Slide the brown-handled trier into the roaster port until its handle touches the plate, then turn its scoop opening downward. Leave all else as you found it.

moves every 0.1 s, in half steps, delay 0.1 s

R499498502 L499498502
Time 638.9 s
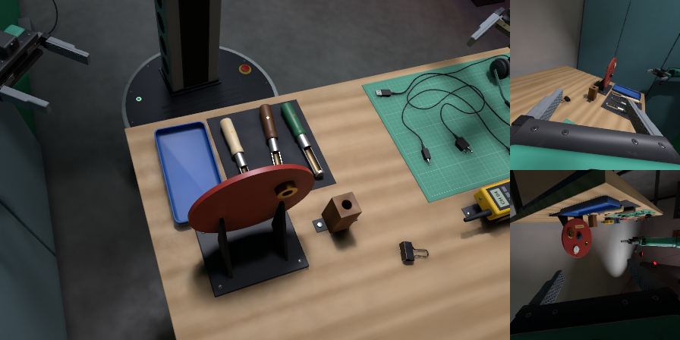C561 R438639362595507470530509595110e360601462 L614621376428513431431498572110e611611496

R509500504511504498500
R523500508529508495500
R536500511546514492500
R543500511557520490500
R547502512561522488500
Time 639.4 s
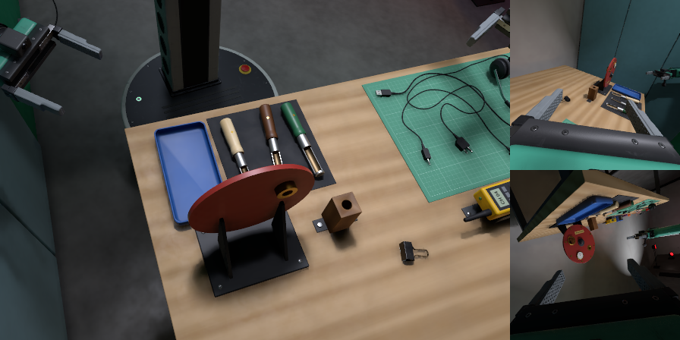C561 R445640364592512463539478590110e357597462 L614621376428513431431498572110e611611496

R550504511562524486500
R552504513563526484500
R551504514564528483500
R549504513564528480500
R550506511560530478490
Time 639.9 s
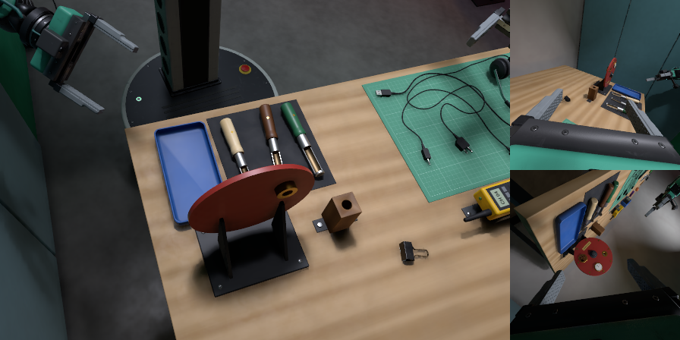C561 R459641367585524452548428550110e352592455 L614621376428513431431498572110e611611496

R550506511558530478500
R547506512558532478483
R547506512557534475500
R550506511555534474493
R550506511554534473500
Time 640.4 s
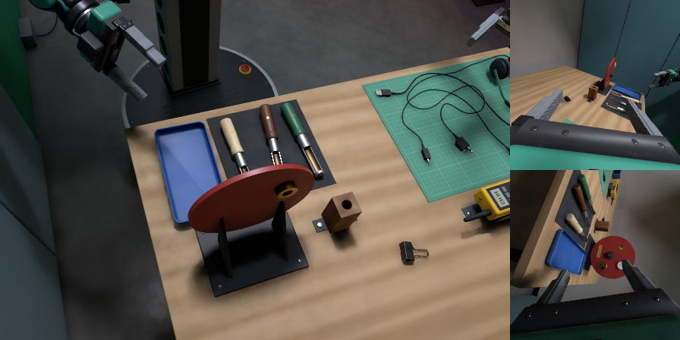C561 R472644369575534443535407489085e356598449 L614621376428513431431498572110e611611496

R548508510554536473492e554558524
R548510510552538472500e568566542
R548508510550540471493
R548508510549542470500
R547510509547542469492
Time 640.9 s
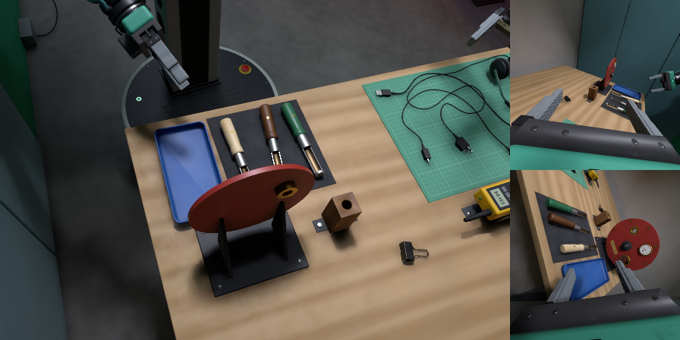C561 R486646372564545437496420440071e375615462 L614621376428513431431498572110e611611496

R547510509545542468500
R547510509545544468493
R547512509544546467500
R545512508541546467500
R533510508531534475500e596510540
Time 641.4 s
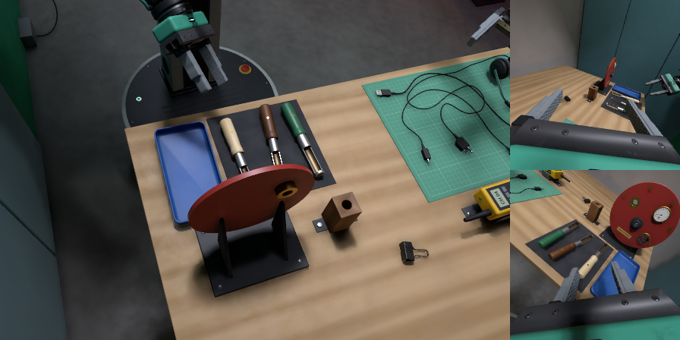C561 R499650374552554434448459425056e411625483 L615621376428512431431498572110e611611496

R515502503e505508484
Re447508446
R494500498500500500500e433506432
R496500502e433502427
Re438500423
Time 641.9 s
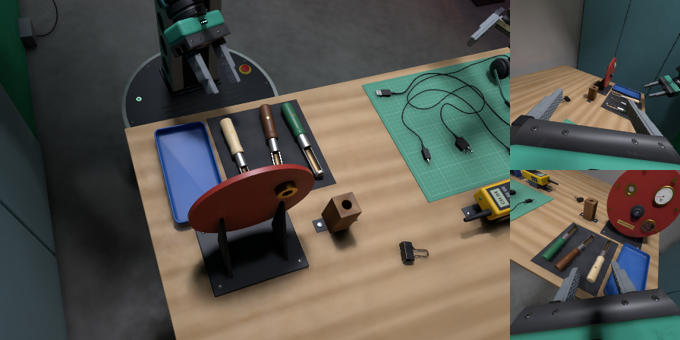C561 R501650374550555433441466427056e403627472 L614621375428513431431498572110e611611495

Re441496418
Re445492413
Re449488411
R499500502504500498493e460488416
R517506504516518487500e513508470
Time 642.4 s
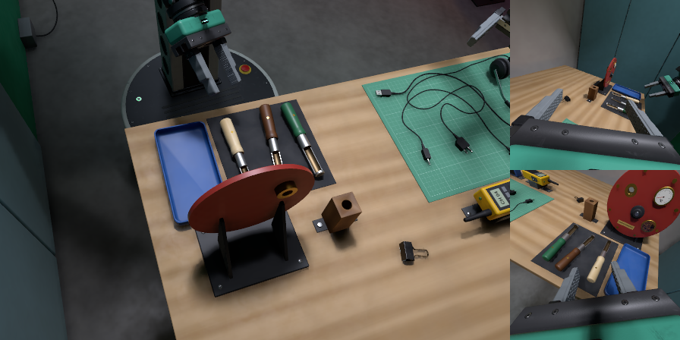C561 R501650374550556434440467427055e389624450 L615621376428513431431498572110e611611496

R536510507529538474500
R548512510536548467500
R548512510536548467500
R542512509533546469500
R536512507529544471500
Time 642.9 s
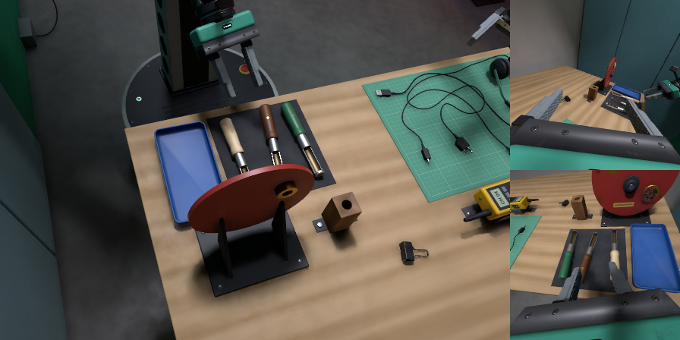C561 R512654376540563434412507453049e414631466 L615621376428512431431498572110e611611496

R530510505522538474500
R526508505518532481500
R515504503510518488500
R503502502503506495500
hold
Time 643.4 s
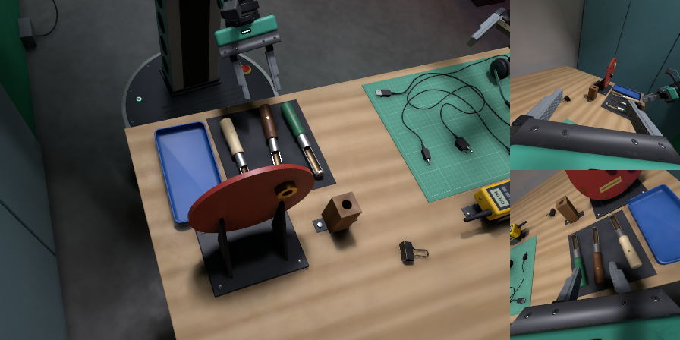C561 R518656377535567434406526477049e430630476 L615621376428512431431498572110e611611496

hold
hold
hold
R497496501
hold
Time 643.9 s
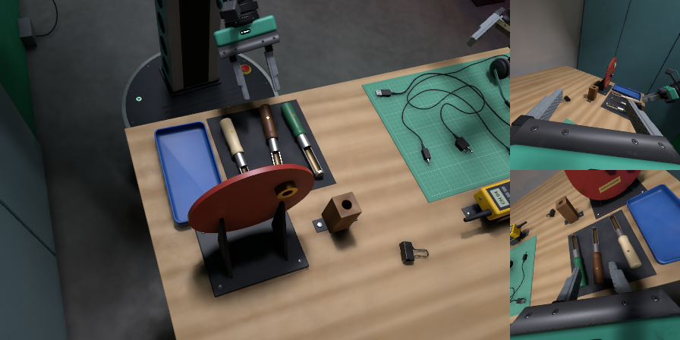C561 R518656377535567434406526477049e430630476 L615621376428512431431498572110e611611496

hold
R496498502
hold
hold
R504510486500502500489e509506482
R510522471500504500500
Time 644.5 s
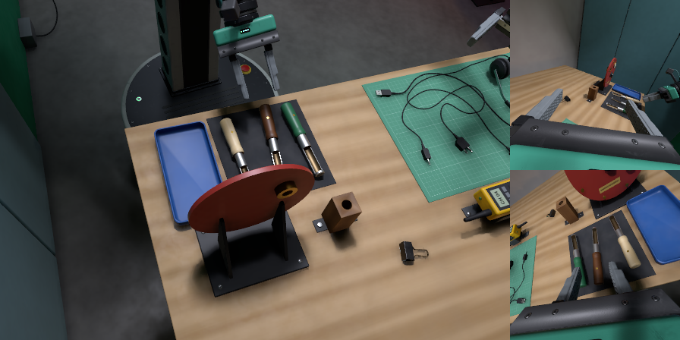C561 R518656377535567434406526477047e431631475 L615621376428512431431498572110e611611496

R513532466500506500500
R514538468500506500500
R514538476500504500500
R512536482
R509530487501502498500
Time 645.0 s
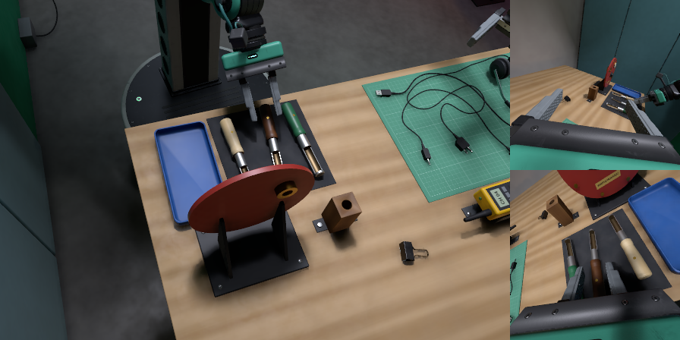C561 R522666369531567432405525481038e437632470 L615621376428512431431498572110e611611496

R506526492501502498493
R503520495
R502514497
R501506498
hold
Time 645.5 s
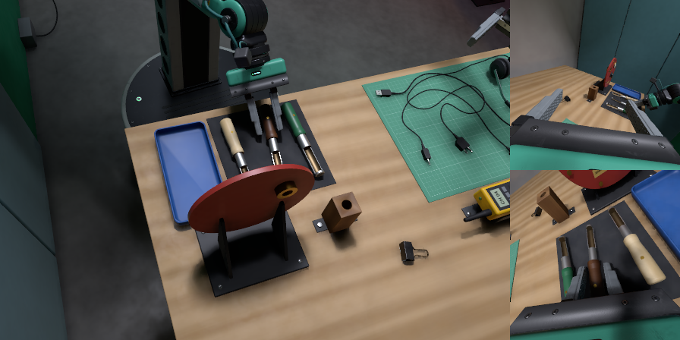C561 R524672366531567432405526482031e439632468 L615621376428512431431498572110e611611496

hold
R499498502500500500470
hold
hold
hold
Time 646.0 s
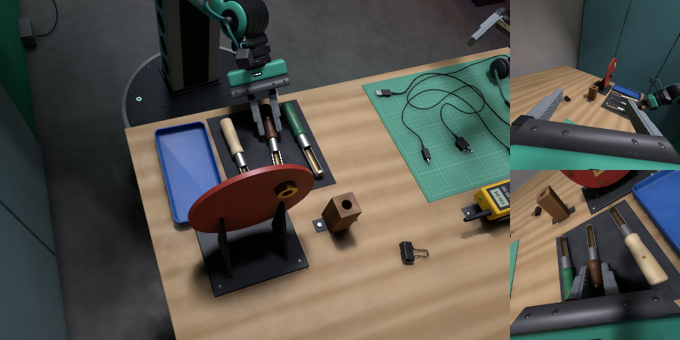C561 R524672366531567432405526482023e440632468 L615621376428512431431498572110e611611496

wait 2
R496482499
R493462500
R490444501498498499500e487502491
R485432497498494499500e478504486
R477422492497492501500e474506481
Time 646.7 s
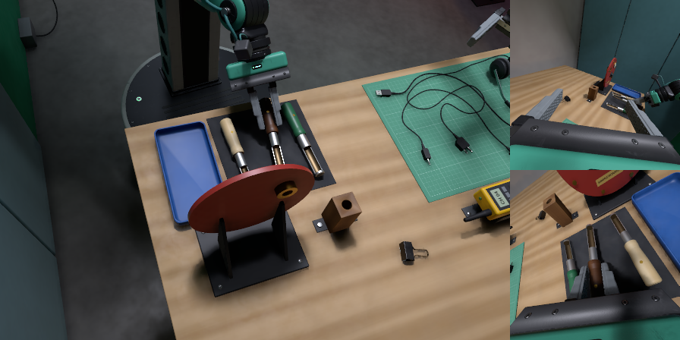C561 R523663366532566432405526481023e437633467 L615621376428512431431498572110e611611496

R467416488496490499500
R462416482497490498500
R460422474497490498500
R464434464496488499500
R472446455496488499500
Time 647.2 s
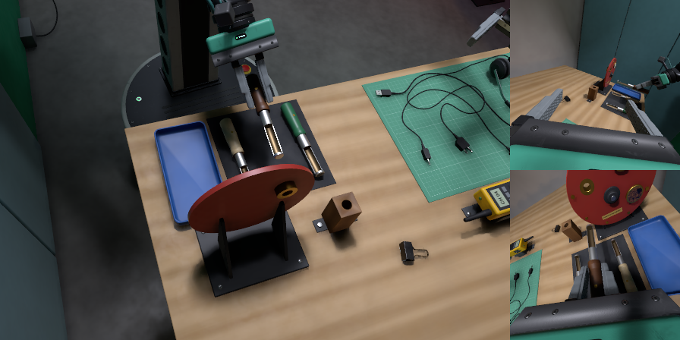C561 R514642361539564434408526471023e427634458 L615621376428512431431498572110e611611496

R483462453
R494478455
R502488465
R504494476
hold
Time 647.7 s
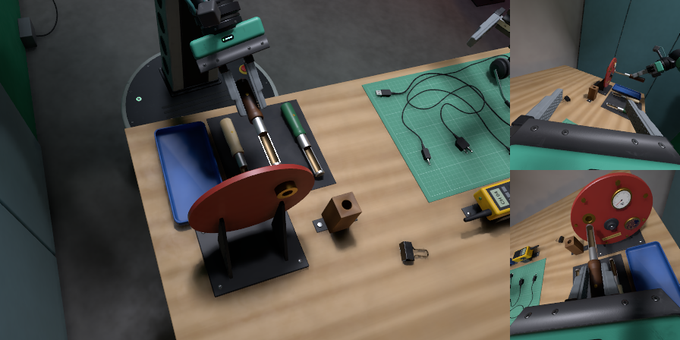C561 R512635350541564435409526467023e428635446 L615621376428512431431498572110e611611496

R497498498
hold
R497498501
hold
R501498498
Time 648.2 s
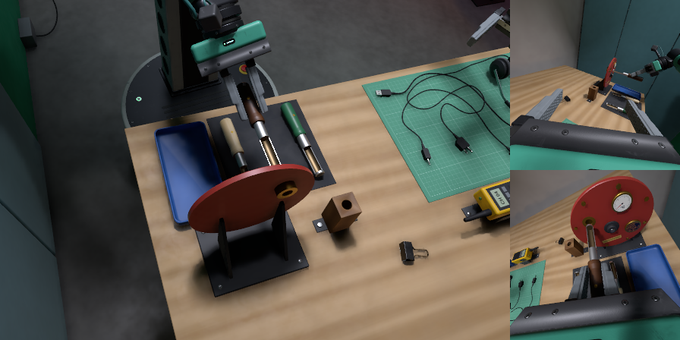C561 R513635349541564435409526467023e428635446 L615621376428512431431498572110e611611496

R502500497500502500500
R502500494
R500500493
R501498491
R501498491
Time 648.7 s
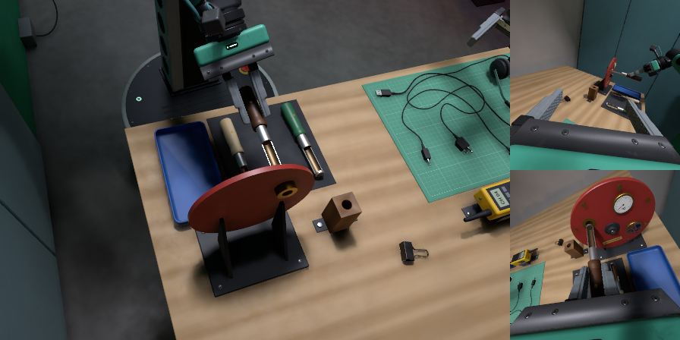C561 R514635347541564435409525468023e430635444 L615621376428512431431498572110e611611496

R501498491
R500498493
R500498493
R501498491
R501498491
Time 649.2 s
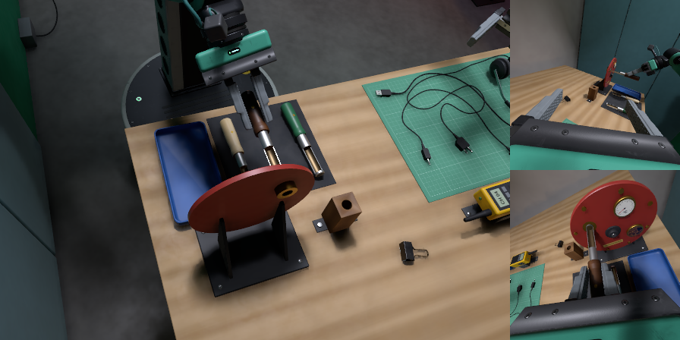C561 R515635345541564435409525468023e431635442 L615621376428512431431498572110e611611496

R500498493
R499498497
hold
hold
R502498489
R505500477
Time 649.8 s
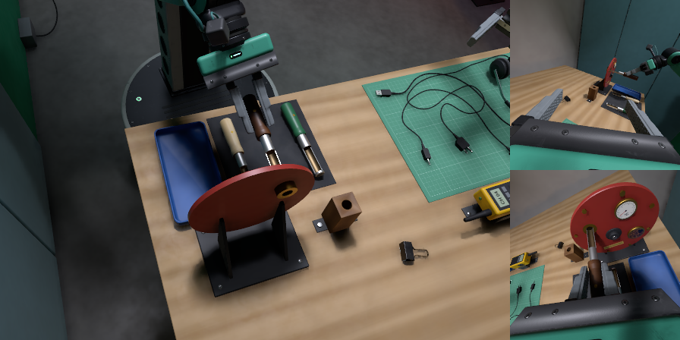C561 R515635343541564435409525468023e432635441 L615621376428512431431498572110e611611496

R509500468e510496463
R510500463
R513498458
R513498458
R512498460
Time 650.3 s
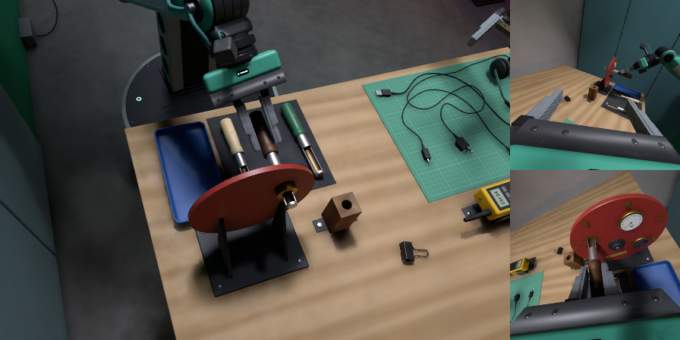C561 R519635334541564435409525468023e436634431 L615621376428512431431498572110e611611496

R510498463
R508498469
R505500477
R503500485
R501500491
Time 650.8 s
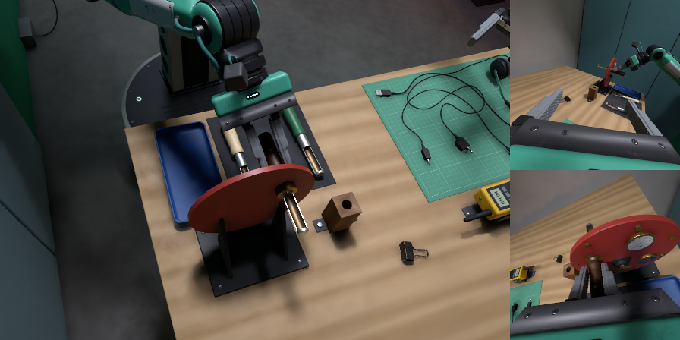C561 R522635325541564435409526468023e439633425 L615621376428512431431498572110e611611496

R499500494
hold
hold
R498500499500500500500
hold
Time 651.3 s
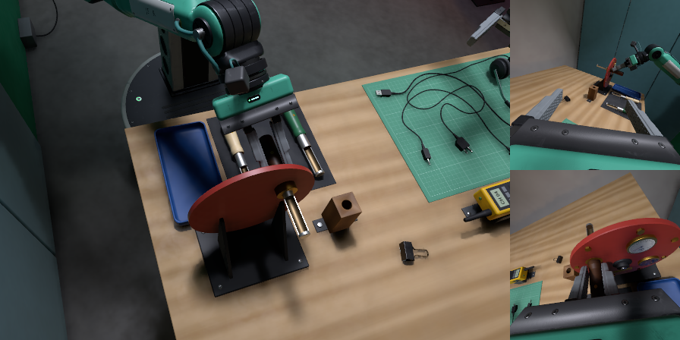C561 R522635325541564435409526468023e439632424 L615621376428512431431498572110e611611496

hold
hold
R497498501
hold
hold
hold
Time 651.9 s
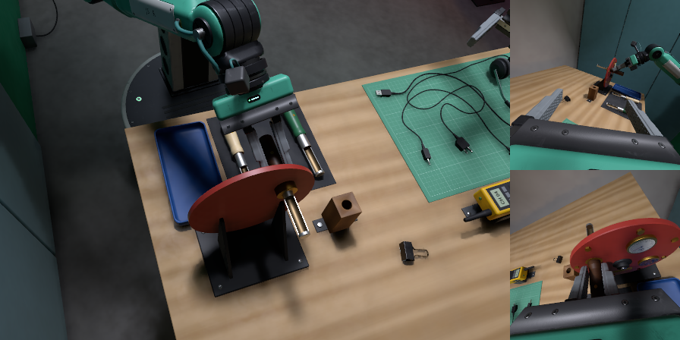C561 R522635325541564435409526468023e439632424 L615621376428512431431498572110e611611496

hold
Re488498485
Re467492466
Re454488453
Re452484449
R499498502499500497513e455482449
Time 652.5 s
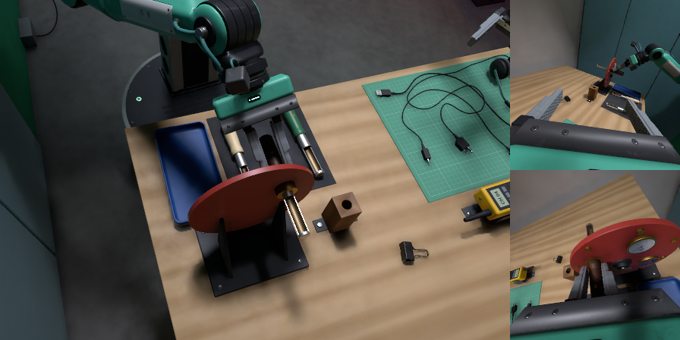C561 R522635325541564435409525468023e430630416 L615621376428512431431498572110e611611496

R498500499e469484460
R498500496498500499500e487492480
R499500497497500501500
R500498500496500499500
R499498502489502495500
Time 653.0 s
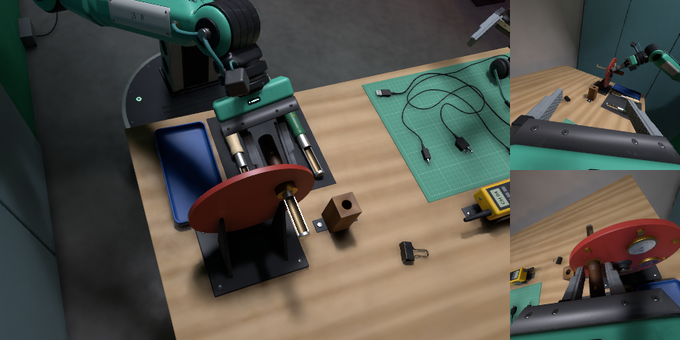C561 R522635324541563434409525468036e426629412 L615621376428512431431498572110e611611496

R496500502479506491500
R495500504473508490500
R497500505471508490500
R497500505469510489500
R497500505469510489500
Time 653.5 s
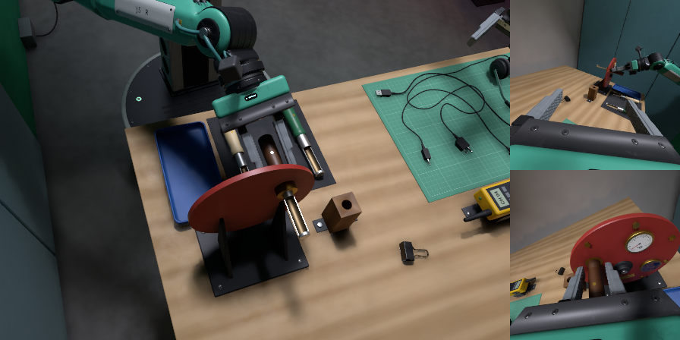C561 R522636324540541419409526468036e427632425 L615621376428512431431498572110e611611496

R496498507469508489500
R496498507467508488500e535510571
R494498508469510489500e549508578
R494498508471510490500e560504576
R496498507472508491500e561498567
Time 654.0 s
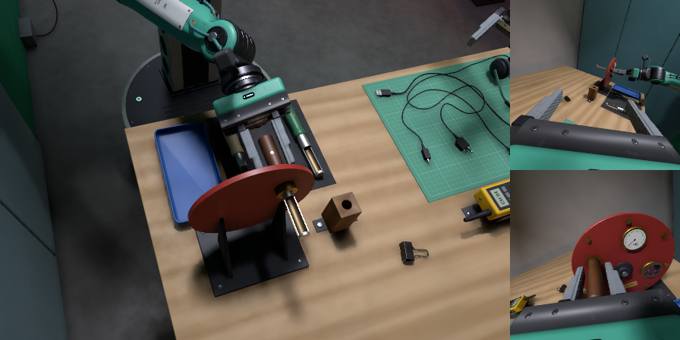C561 R521635326536513408409526468036e437635444 L615621376428512431431498572110e611611496

R496500507477506492500e552496551
R496500507484504495500e533496529
Re513498509
hold
R496498499498500499464
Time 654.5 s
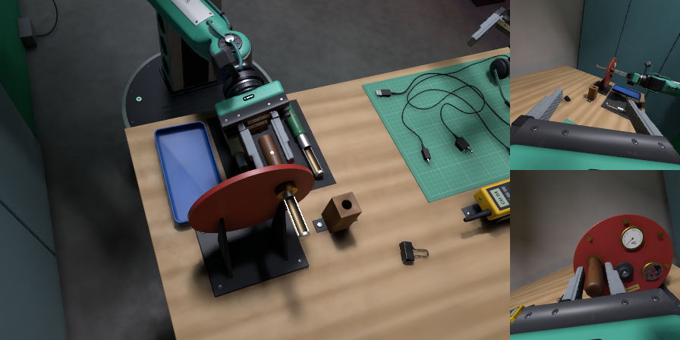C561 R521636327534500406409526467036e444634452 L615621376428512431431498572110e611611496

hold
hold
hold
hold
R498498499496500509500
R499498497492500523500
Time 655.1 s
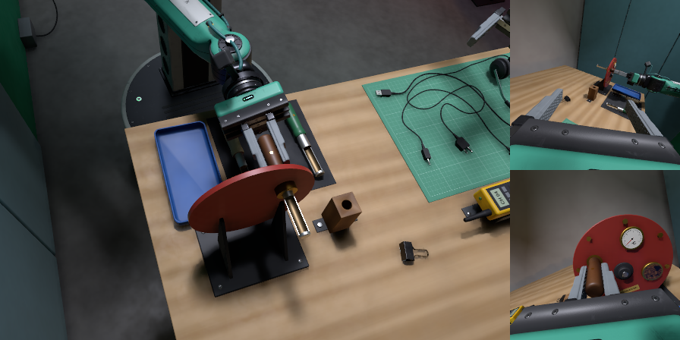C561 R521636327534500406409525467023e443634451 L615621376428512431431498572110e611611496

R499498497485500541500
R499498497479500561500
R499498497473500578500
R499498497467498591500
R499498497465498597500e503500495
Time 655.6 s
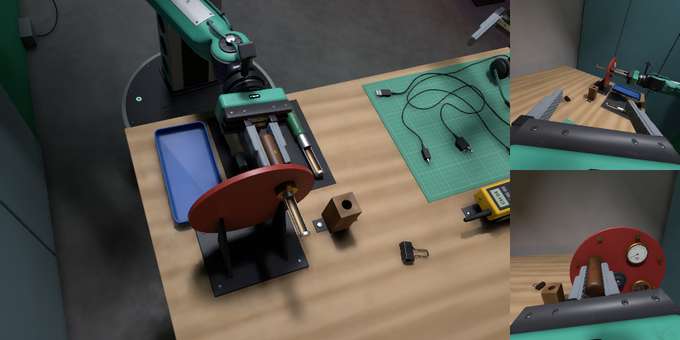C561 R521636327533500406410470468023e443634451 L615621376428512431431498572110e611611496

R499498497465498599500
R499498497465500599500
R501498498464498601500
R499500497464498601500
R501500498465498599500
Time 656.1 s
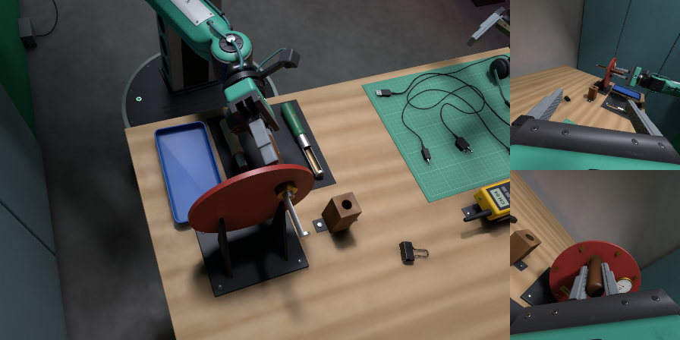C561 R521635327533500406475404491023e442634451 L615621376428512431431498572110e611611496

R501500498465498599500
R501500498467498601500
R501502498465498599500
R499502497465498599500
R499502497469498594500
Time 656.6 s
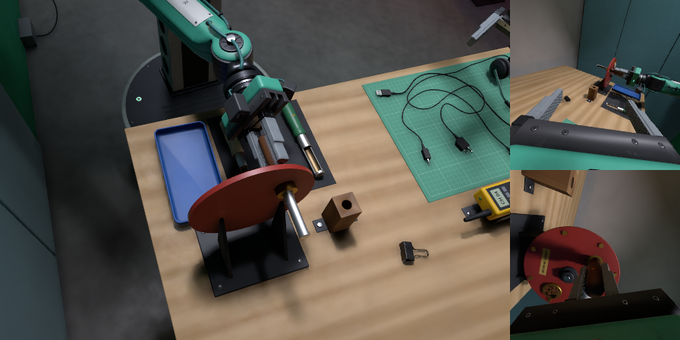C561 R521635327533499405562425522024e439635448 L615621376428512431431498572110e611611496

R499502497472498587500
R499502497476498573500
R499502497482500556500
R499502497490500534500
hold
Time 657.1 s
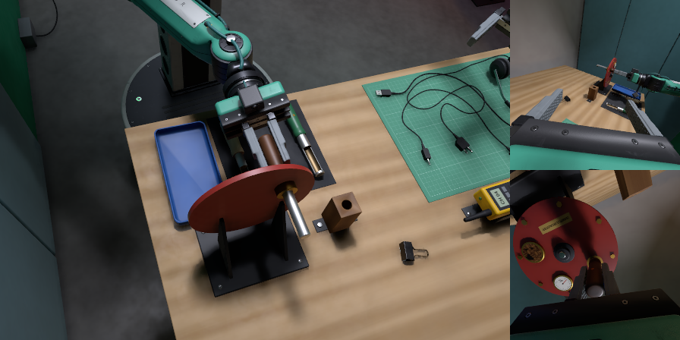C561 R521635327533500406593485533024e437635446 L615621376428512431431498572110e611611496

hold
R497500501500500500500
hold
hold
hold
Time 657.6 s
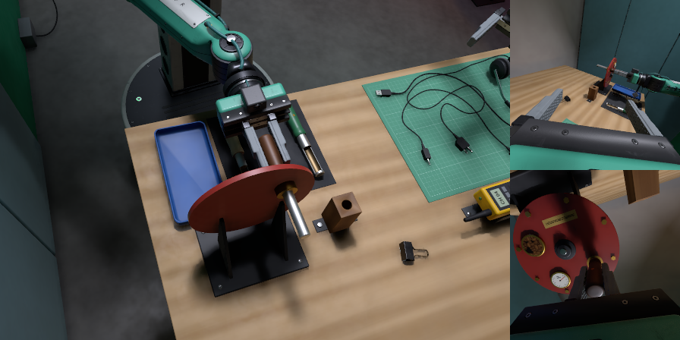C561 R521635327533500406594488533024e437635445 L615621376428512431431498572110e611611496

hold
R497498501500500500500
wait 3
R497498501500500500519
R498500499
R499502497501500498500
hold
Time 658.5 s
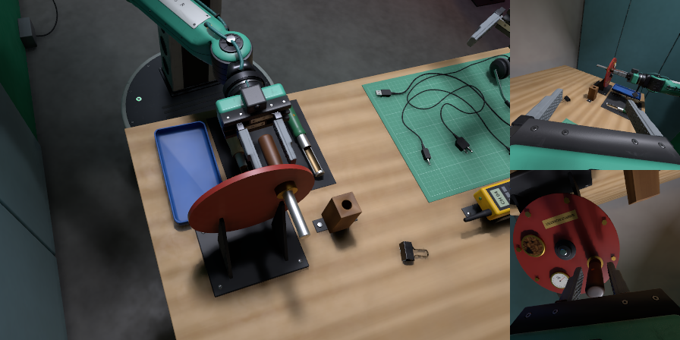C561 R521636326533500406594488533043e437635445 L615621376428512431431498572110e611611496

hold
hold
R494498506
R491498518
R486496532500500500507
R482494546502500501500
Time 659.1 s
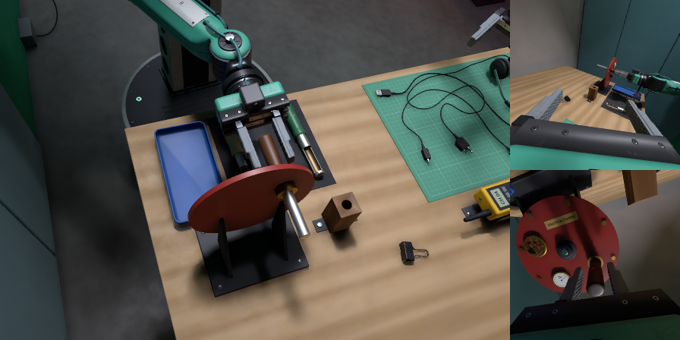C561 R520635330533500406594488533050e435635448 L615621376428512431431498572110e611611496

R480492556506500502508
R476490561516500505500
R475486560523502508510
R477484557529502510500
R479482553529500510507
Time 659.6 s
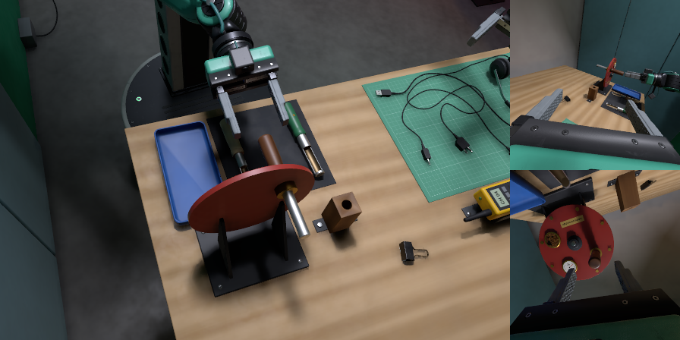C561 R514633345532518407595488530068e429634460 L615621376428512431431498572110e611611496

R482478546528498509500
R485476538525498509505
R489478531522500507500
R492482523516500505500
R495488511509500504500
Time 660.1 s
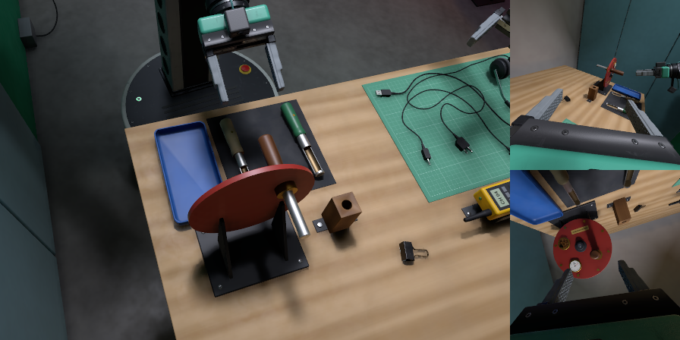C561 R511628355531540413595489529080e424634459 L615621376428512431431498572110e611611496

hold
hold
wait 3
R496500499
hold
hold
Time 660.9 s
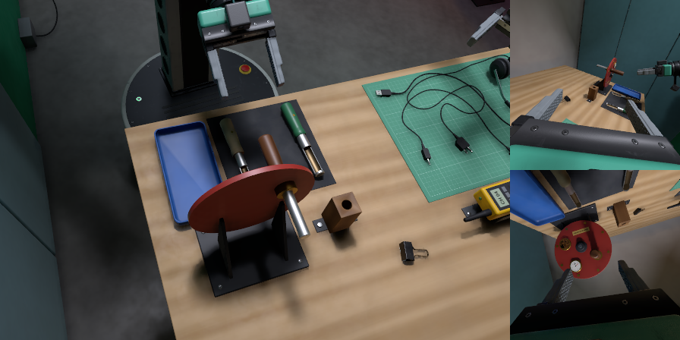C561 R511627355530541414595489529080e425634458 L615621376428512431431498572110e611611496

hold
hold
hold
hold
hold
